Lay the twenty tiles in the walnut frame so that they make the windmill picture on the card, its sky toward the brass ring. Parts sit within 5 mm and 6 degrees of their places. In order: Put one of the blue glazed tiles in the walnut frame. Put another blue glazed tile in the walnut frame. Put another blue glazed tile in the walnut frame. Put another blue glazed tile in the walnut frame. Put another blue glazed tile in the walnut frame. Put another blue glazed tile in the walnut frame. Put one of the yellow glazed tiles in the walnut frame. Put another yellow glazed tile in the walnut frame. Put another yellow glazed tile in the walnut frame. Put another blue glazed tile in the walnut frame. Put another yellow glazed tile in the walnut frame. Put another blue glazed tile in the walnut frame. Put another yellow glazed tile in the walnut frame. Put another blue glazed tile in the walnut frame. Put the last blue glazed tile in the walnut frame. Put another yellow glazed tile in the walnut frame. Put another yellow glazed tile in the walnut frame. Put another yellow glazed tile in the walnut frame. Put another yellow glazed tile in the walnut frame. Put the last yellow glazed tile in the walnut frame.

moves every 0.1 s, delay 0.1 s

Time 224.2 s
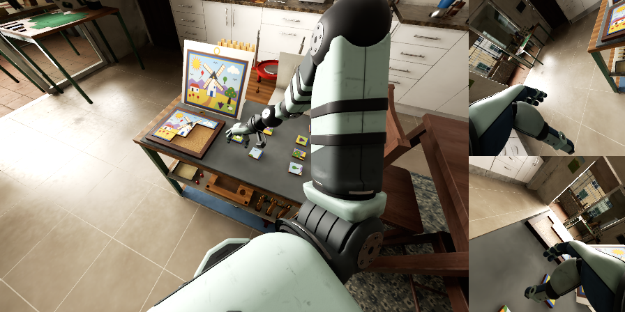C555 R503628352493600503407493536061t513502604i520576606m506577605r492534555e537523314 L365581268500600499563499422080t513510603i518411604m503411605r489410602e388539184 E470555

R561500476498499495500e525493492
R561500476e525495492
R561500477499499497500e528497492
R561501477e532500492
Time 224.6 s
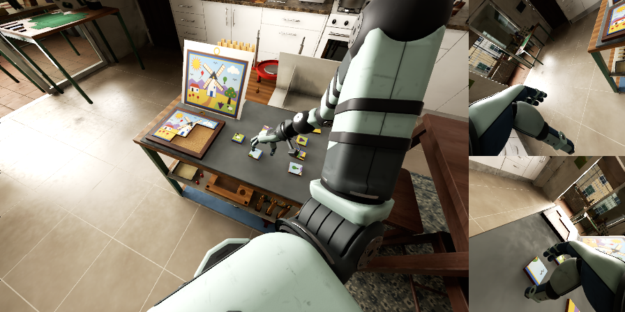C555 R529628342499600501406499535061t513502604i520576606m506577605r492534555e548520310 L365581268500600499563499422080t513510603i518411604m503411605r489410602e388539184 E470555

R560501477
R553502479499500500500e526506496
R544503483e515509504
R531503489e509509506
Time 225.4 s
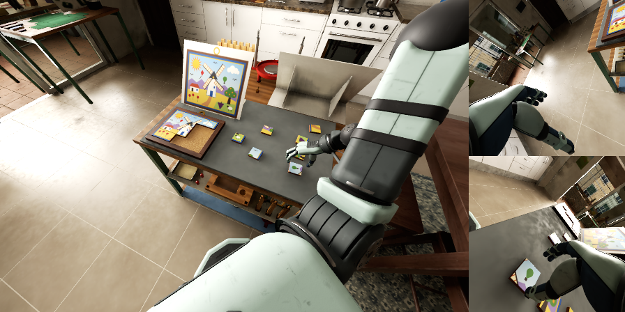C555 R561629331500600500406500534061t513502604i520576606m506577605r492534555e564523308 L365581268500600499563499422080t513510603i518411604m503411605r489410602e388539185 E470555

hold
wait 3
R499500499
hold
hold
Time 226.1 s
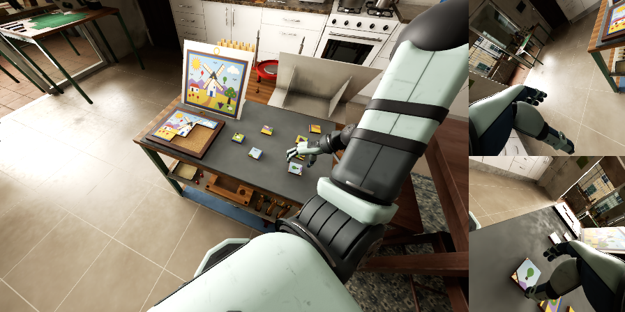C555 R561629331501600500406501534061t513502604i520576606m506577605r492534555e564523308 L365581268500600499563499422080t513510603i518411604m503411605r489410602e388539185 E470555

hold
R501513498500500501500
R501525497t500502500i500499500m500498500
R501526498t500505500i500496500m500495500
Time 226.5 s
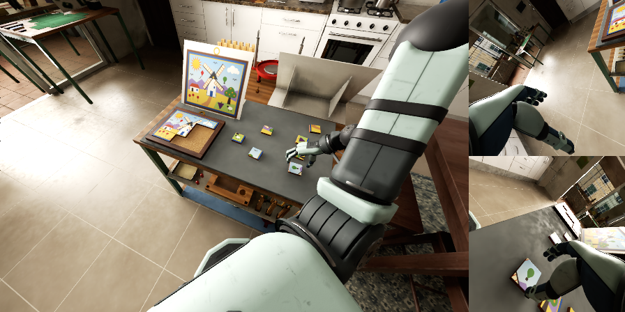C555 R560631331500600500406500534061t513502604i520576606m506577605r492534555e566524309 L365581268500600499563499422080t513510603i518411604m503411605r489410602e388539185 E470555

R500517499501500500500t500509500i500492500m500491500
R500509499t500505500i500491500m500495500
Rt500504500i500496500m500495500
Rt499500500i499500500m500499500
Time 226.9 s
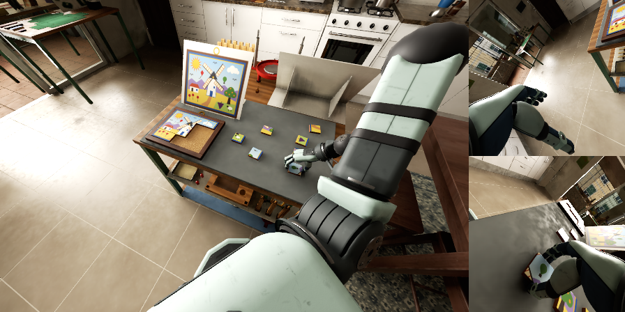C555 R560639330500600500406500534048t513508605i520569606m505570605r492534555e569530313 L365581268500600499563499422080t513510603i518411604m503411605r489410602e388539184 E470555

Rt500506500i499499500m500497500r500500499
Rt501511499i499496499m500496499r500500497
Rt501514499i500494500m500494499
R501498499t501512499
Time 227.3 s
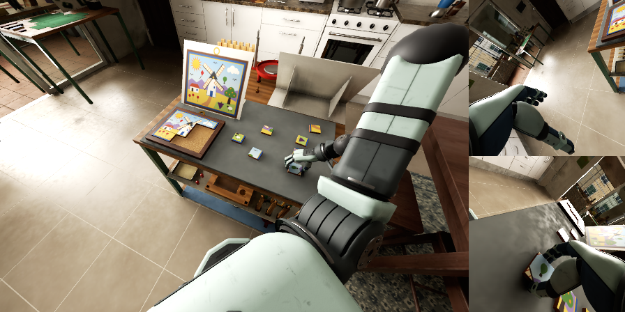C555 R560639330500600500406500535046t513510605i520569605m505569605r492534554e569530313 L365581268500600499563499422080t513510603i518411604m503411605r489410602e388539185 E470555

R500491499t501513499i500492500m500492499r500500498
R498482501500501500500r500500498
R487477505500506500500r500500498
R474477510500511500500t501514498r500500498
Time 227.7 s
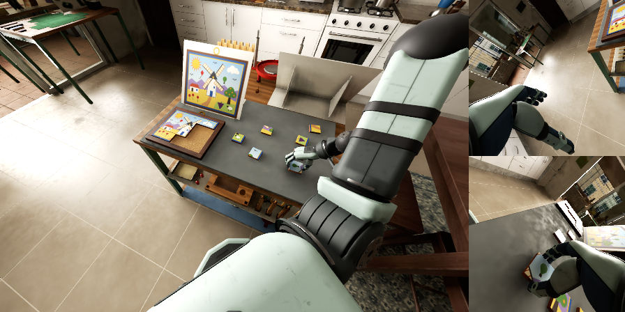C555 R560635331500600500407500536045t513510605i520568606m506568605r492534551e567528311 L365581268500600499563499422080t513510603i518411604m503411605r489410602e388539185 E470555

R461482517500516500500
R452487522500520500500r500501498
R449493523499523499500
R448496523500523499500
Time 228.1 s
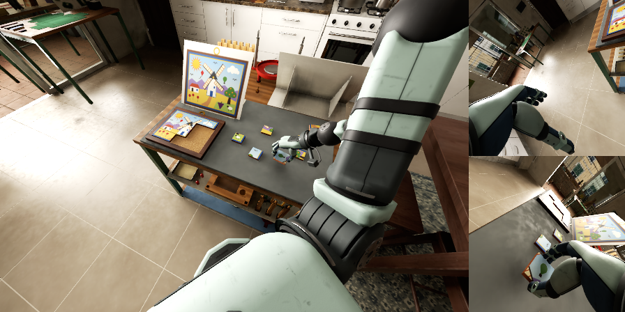C555 R542628339500600500419500558045t513510605i520568606m506568605r492534549e555520308 L365581268500600499563499422080t513510603i518411604m503411605r489410602e388539185 E470555

R447498524500523500500r500501498
R448499524500523500500
R448499524501524500500
R448499524501524500500
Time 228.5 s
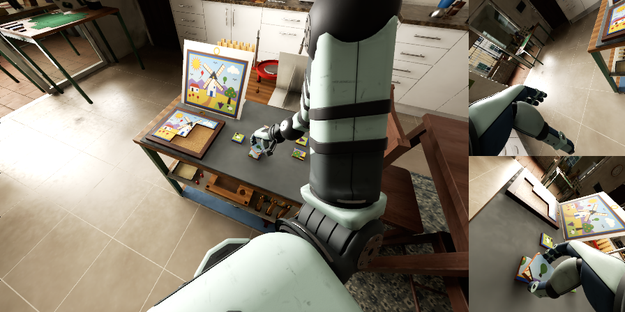C555 R520628349500600499442501582045t513510605i520568606m506568605r492536547e530517307 L365581268500600499563499422080t513510603i518411604m503411605r489410602e388539184 E470555

R447499525501524500500e436511474
R447499525501524500500e461509481
R448498525501523501500e481507493
R447497527501524501500e490510504
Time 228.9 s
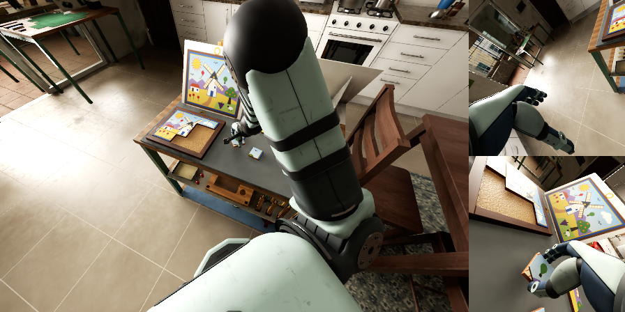C555 R497628359501600500472500596045t513510605i520568606m506568605r492536547e506521298 L365581268500600499563499422080t513510603i518411604m503411605r489410602e389539185 E470555

R448498527501524500500e492517514
R448498526501524500500e483525514
R448498526501524500500e475535514
R449500526501523500500e470544512
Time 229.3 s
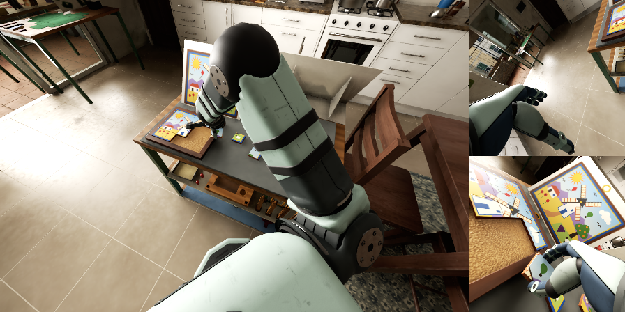C555 R473628370500600500506500600045t513510605i520568606m506568605r492536547e501528301 L365581268500600499563500422080t513510603i518411604m503411605r489410602e389539184 E470555

R455503523500521500500e472550511
R464506519500517501500e474553510
R475508513501512501500
R485508508501508501500
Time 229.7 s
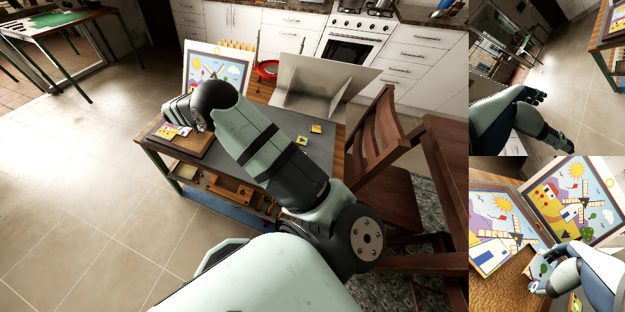C555 R456630378500600499533500594045t513510605i520568606m506568605r492536547e490547305 L365581267500600499563499422080t513510603i518411604m503411605r489410602e389539184 E470555

R493505504
R498503501
R501501500501500500500
hold
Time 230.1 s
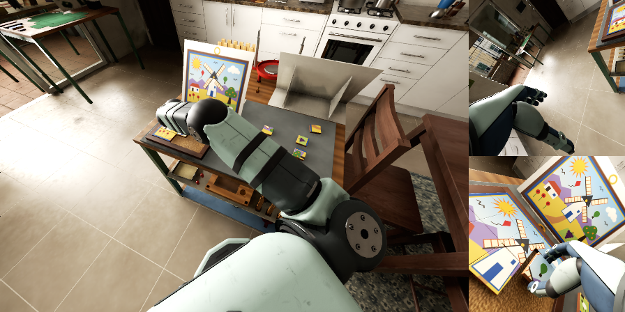C555 R452633379500600500538500593045t513510605i520568606m506568605r492536547e486556306 L365581267500600499563500422080t513510603i518411604m503411605r489410602e389539184 E470555

hold
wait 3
R503498499
hold
hold
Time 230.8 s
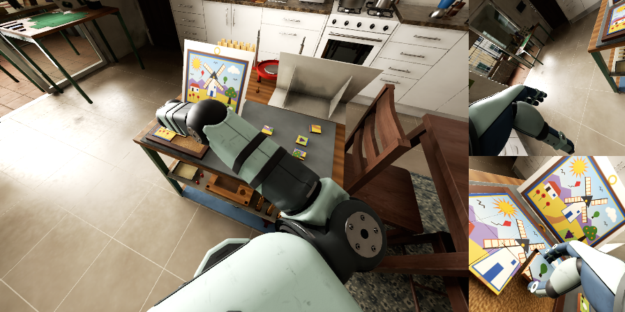C555 R452633380500600501538499593045t513510605i520568606m506568605r492536547e486556306 L365581267500600499563499422080t513510603i518411604m503411605r489410602e389539184 E470555

hold
R501505500
R500510500501499501500
R498510500
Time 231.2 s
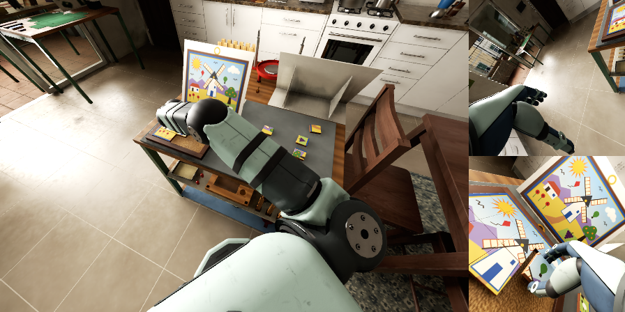C555 R452633380500600501538499593045t513510605i520568606m506568605r492536547e486557306 L365581267500600499563499422080t513510603i518411604m503411605r489410602e389539184 E470555

R497507501t500510499i500495499m499495499
R498503501t500504500i500498500m500498500
R500500501502500500500t500499500i500501500m500501500
R502496499507501496500
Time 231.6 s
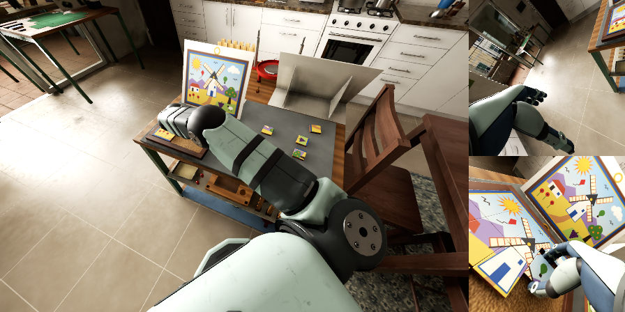C555 R450637380499600501537499593046t513509605i520568606m505568606r492536547e485560306 L365581267500600499563499422080t513510603i518411604m503411605r489410602e389539184 E470555

R502494499511501493500i500501500m500501500e489514490
R504494503511501494500t500499500i500501500m500501500e493517496
R507496509508500496500t500497500i500503500m500503500
R508498511504500498500t500495500i500505500m500505500r500499502
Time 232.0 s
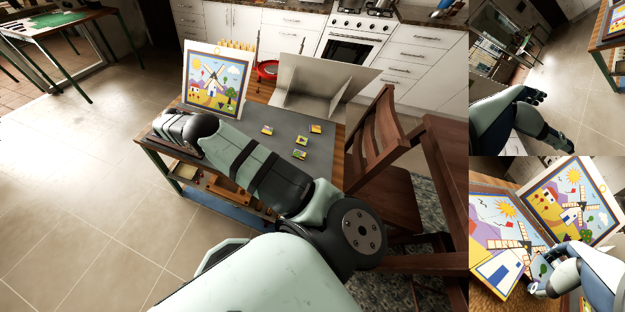C555 R451635381506599514537485592049t513508605i520570606m506570606r492536547e482564304 L365581267500600499563500422080t513510603i518411604m503411605r489410602e389539184 E470555

R506500509t500497500i500504500m500504500r500499504
Rr500500505
Rr500499505
R502499500t501503500r500499504
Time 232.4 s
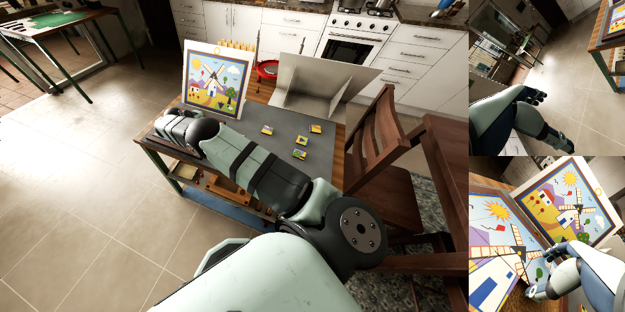C555 R452635385508598517537481591059t512502604i520574606m506574606r492535550e482567305 L365581268500600499563499422080t513510603i518411604m503411605r489410602e389538184 E470555

Rr500499504
Rt501504500
Rt501505500
R502497498t501502501i500503500m500503500
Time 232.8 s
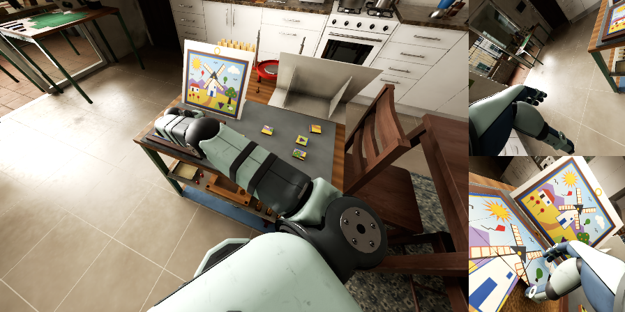C555 R452635385508598517537481591059t512502604i520574606m506574606r492534555e483567305 L365581268500600499563499422080t513510603i518411604m503411605r489410602e389539184 E470555

R501494494501500501500
R508489490501501501500
R523484484t501500500e513462506
R538483478499501500500t500499500e526451512
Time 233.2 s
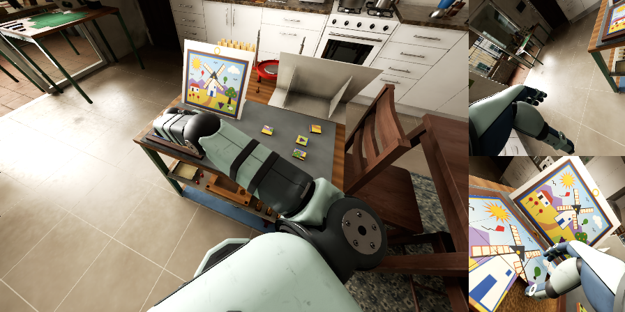C555 R453633383507598518538481591060t513503605i520576606m506576606r492534556e483562304 L365581267500600499563499422080t513510603i518411604m503411605r489410602e389538184 E470555

R548487473498501501500e534448511
R555492470496502502500
R558497469493503503500
R559499470491503503500
